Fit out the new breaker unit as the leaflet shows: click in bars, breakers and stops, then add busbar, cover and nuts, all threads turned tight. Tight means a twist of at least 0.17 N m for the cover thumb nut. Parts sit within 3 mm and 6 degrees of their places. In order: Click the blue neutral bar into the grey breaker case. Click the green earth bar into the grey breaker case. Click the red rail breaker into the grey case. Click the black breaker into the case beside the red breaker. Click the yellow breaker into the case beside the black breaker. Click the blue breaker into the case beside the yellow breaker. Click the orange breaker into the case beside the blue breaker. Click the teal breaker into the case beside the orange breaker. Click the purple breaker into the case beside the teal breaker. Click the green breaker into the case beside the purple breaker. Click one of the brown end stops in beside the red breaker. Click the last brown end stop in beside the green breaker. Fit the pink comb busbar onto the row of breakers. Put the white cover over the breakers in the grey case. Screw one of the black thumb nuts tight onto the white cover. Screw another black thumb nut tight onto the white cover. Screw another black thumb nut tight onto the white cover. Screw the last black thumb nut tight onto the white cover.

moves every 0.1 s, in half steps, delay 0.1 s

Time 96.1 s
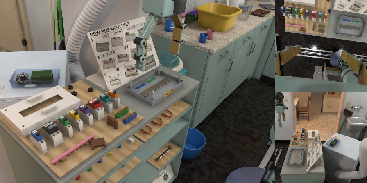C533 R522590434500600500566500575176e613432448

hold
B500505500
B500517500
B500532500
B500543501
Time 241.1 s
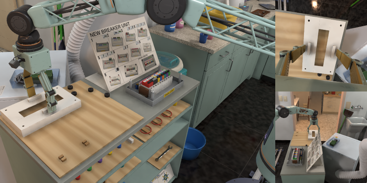C533 R408653456500600500424500565142e523545448

hold
hold
hold
hold
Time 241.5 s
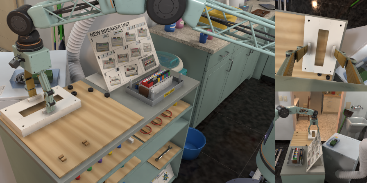C533 R408653456500600500424500565121e523545448

hold
hold
R500492500
R502482501499502502500
R520460503499508502500
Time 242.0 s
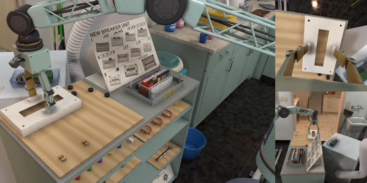C533 R408652456500600500424500566121e524544448

R540442506500516500500
R561436509500522500500
R570446512499526497500
R576450512499528496500
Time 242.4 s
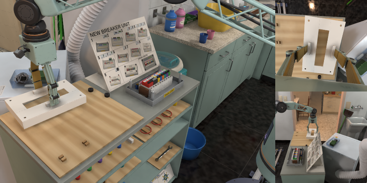C533 R418642457498600500434499575121e533519449

R584454515499532496500
R598458516499538496500
R608462519499542496500
R622472520498550495500
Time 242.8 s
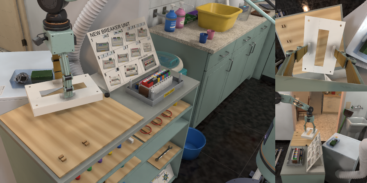C533 R437633461497600500457499590121e548494451

R637482525498558493500
R642490529498562493500
R640496530498562493500
R631498531499562491500
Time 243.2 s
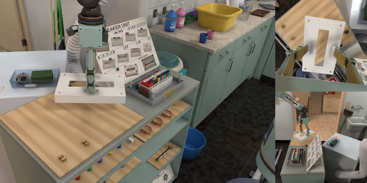C533 R467630466496600500501500600121e567473454

R624498533499562491500
R614498536499562491500
R608500538498562493500
R596500540498562493500
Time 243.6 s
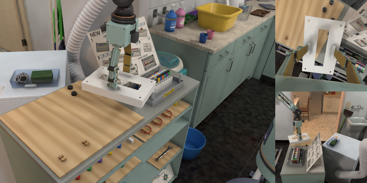C533 R494630474497600500548501588121e581462458

R588498544499562496500
R578498544500562494500
R569498545499562496500
R559502548499562496500
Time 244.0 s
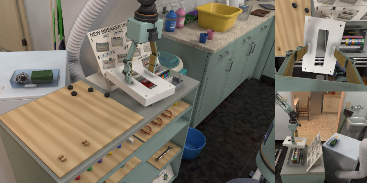C533 R513629483498600499584502555121e591456463

R554500551501562496500
R543498553501562496500
R536500553501562496500
R529500557501560496500
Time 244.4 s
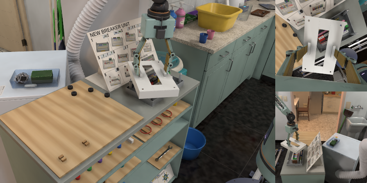C533 R523630492498600499599502515121e595454468

R524500557501560498500
R520500558501562498500
R516500557501562498500
R512504551503554499500
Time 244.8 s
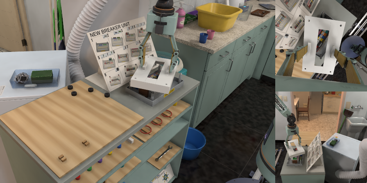C533 R529630507499600498592500461121e598454477

R510510544503544499500
R506514530503530499500
R503512516502516501500
R500504506
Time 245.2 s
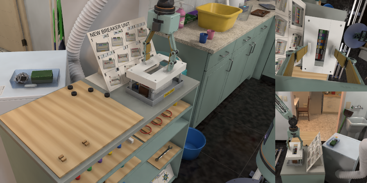C533 R531632515500600498576499436121e597456481

R501500503
hold
hold
R498512499
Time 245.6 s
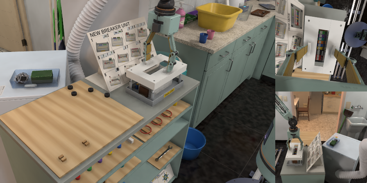C533 R531633515499600499576500435121e598456481

R498526499501500498500
R500540500
R500544500
R500540500
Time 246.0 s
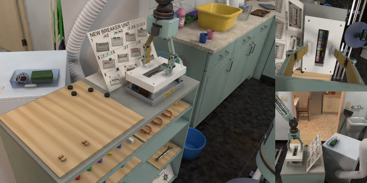C533 R531639515501600500576499435121e592460484

R500530500
R500522500
R500518500
R500514500
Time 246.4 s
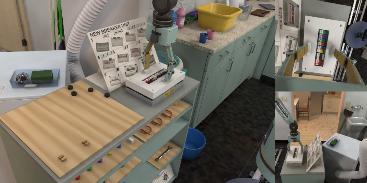C533 R531646515500600500576500435121e589463485

R502508501
hold
hold
hold
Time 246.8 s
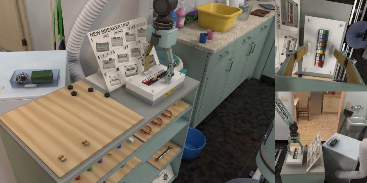C533 R531648515500600500576500435121e588464486

hold
R500502500500500500514
hold
hold
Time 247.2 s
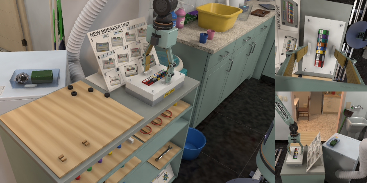C533 R531648515500600500576500435126e588464486

hold
hold
hold
R500490500
R498478499500498500500
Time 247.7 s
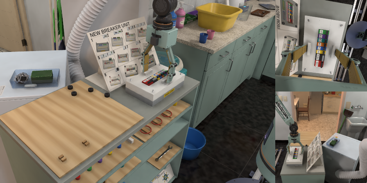C533 R531648515500600500576500435135e588464486

R495458496500490500500
R488442492500480500500
R480426484500462500500
R471424479500446500460
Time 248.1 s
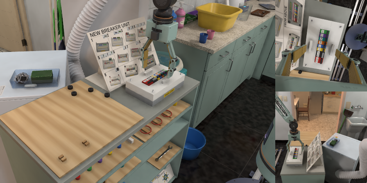C533 R530637514499600500583500444135e595458481

R462434476499434497460
R454448475499426497460
R449470476498424499460
R447486477500424500460
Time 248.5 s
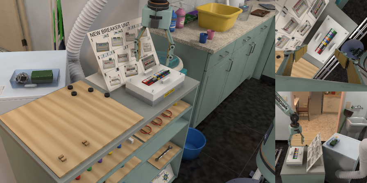C533 R521624509500600500600500493114e596455475

R439498481500424500460
R433500480499422502460
R428500483497424501460
R421502485499424502460
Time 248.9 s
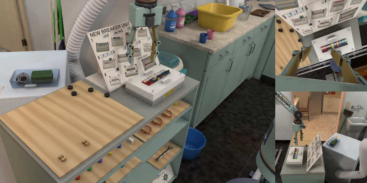C533 R508623504501600500586499550089e587460473

R413502488499424502460
R408502491499424502473
R398502494499424504500
R391502497499424504500
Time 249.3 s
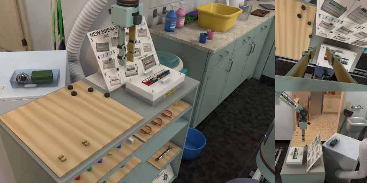C533 R488623502502600500544499590041e575470472

R386502500501424504500
R379504502501424504500
R372504503501424504500
R368510507500426506500
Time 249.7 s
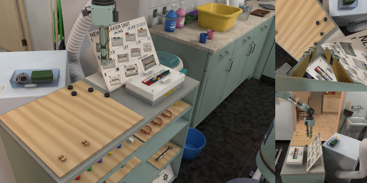C533 R466622501502600500493500600041e563481472

R377524505500432506500
R390534506500440506500
R401552505500448506500
R413570505502456507500
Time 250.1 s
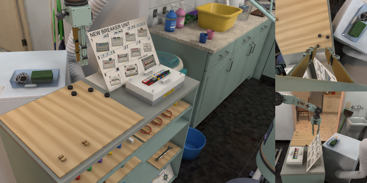C533 R437627503503600499440502580041e542511474

R437586505502468507500
R465590504502484507500
R486584504
R496572501500500506500
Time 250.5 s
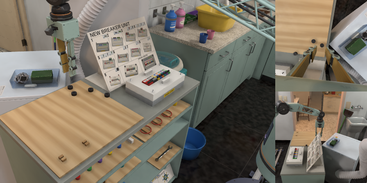C533 R426645503502600500425502566041e533528475

R500556500501500504500
R500538500
R500518500
hold
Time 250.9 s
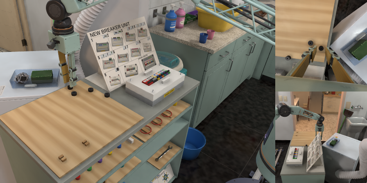C533 R425656503501600500424501565041e532531476

hold
hold
R500506500
R500514500
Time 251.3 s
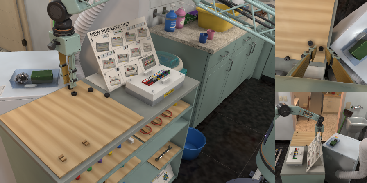C533 R425656503500600500425500566041e532531476

R500520500
R500518500
R500512500
R500508500
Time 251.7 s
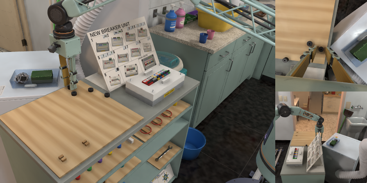C533 R425660503500600500425500566041e532533476

hold
hold
R500500500500500500472
hold
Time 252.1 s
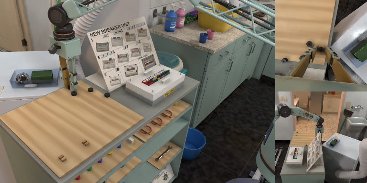C533 R425661503500600500425500566041e532533476

R500500500
hold
hold
hold
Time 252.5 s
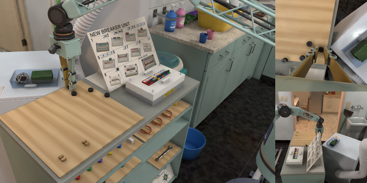C533 R425661503500600500425500566023e532533476

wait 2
R500492500
R500480500
R500460500
R500444500
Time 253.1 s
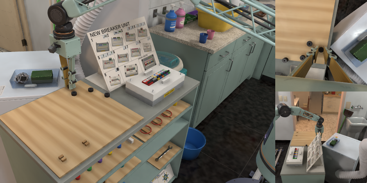C533 R425658503500600500425500566023e533530476

R500430500
R504424499498498499500
R519420500499488497500
R538420501501476498500
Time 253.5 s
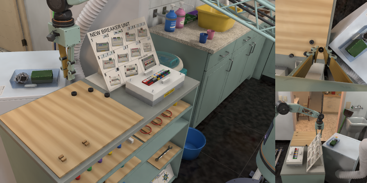C533 R426642503499600500423499564023e537521475

R561428500501460498500
R585440500499446497500
R599458501499436497500
R606474501499432496500
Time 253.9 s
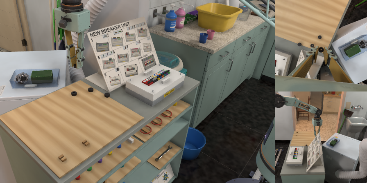C533 R441628503498600500406498534023e551497474

R608490500499430496500
R608498500500430494500
R608502500500430494500
R608510502500430494500
